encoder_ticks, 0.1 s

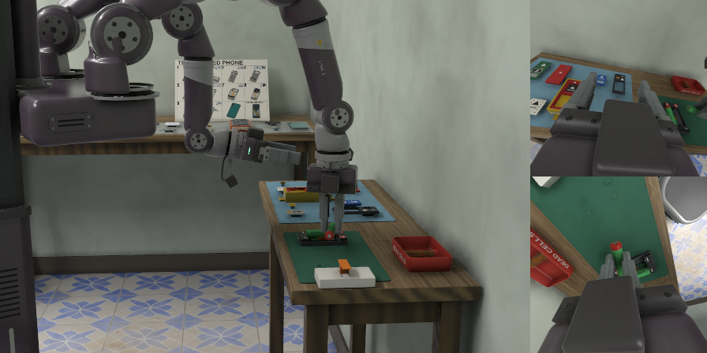R joints 19 51 29 83 0 16 117, 440 -317 54, 1 0 -100, -71 71 -1, 17. L joints -27 52 52 77 1 -80 0, 526 -49 145, 88 -44 -19, -45 -89 0, 76. Torso joints 792. Base. Camera -394 -1396 467, 52 83 -22, 85 -53 0
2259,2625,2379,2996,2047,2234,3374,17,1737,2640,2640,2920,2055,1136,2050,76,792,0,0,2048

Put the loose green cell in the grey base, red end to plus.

2246,2625,2381,2993,2054,2235,3148,0,1737,2640,2640,2920,2055,1136,2050,76,792,0,0,2048
